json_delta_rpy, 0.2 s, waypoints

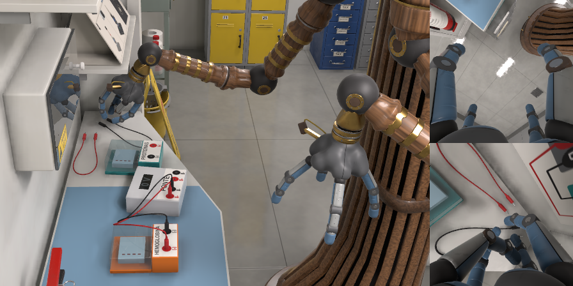R 760 -469 82, 49 -12 -87, -15 -99 5, 0, tips 0 34 121, 22 0 179, 0 45 179, -15 0 179. L 372 455 317, 9 -5 -99, -31 -95 2, 195, tips 0 110 179, 110 0 179, 0 -110 179, -110 0 179. Base. Camera 911 1438 1127, -23 -82 -52, -97 25 3

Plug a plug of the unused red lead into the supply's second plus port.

{"right": {"position": {"x": 2.0, "y": 0.8, "z": -0.7}, "rotation": {"roll": -0.1, "pitch": -0.5, "yaw": 0.0}, "thumb": {"thumb_x": 0.0, "thumb_y": -0.1, "thumb_z": 0.2}, "index": {"index_x": -0.2, "index_y": 0.0, "index_z": 0.0}, "middle": {"middle_x": 0.0, "middle_y": 0.1, "middle_z": -0.1}, "ring": {"ring_x": 0.1, "ring_y": 0.0, "ring_z": 0.0}}, "left": {"position": {"x": 0.1, "y": -0.1, "z": 0.0}, "rotation": {"roll": -0.1, "pitch": 0.0, "yaw": 0.0}}, "base": {"forward": 0.0, "left": -0.1, "turn_left": 0.0}}
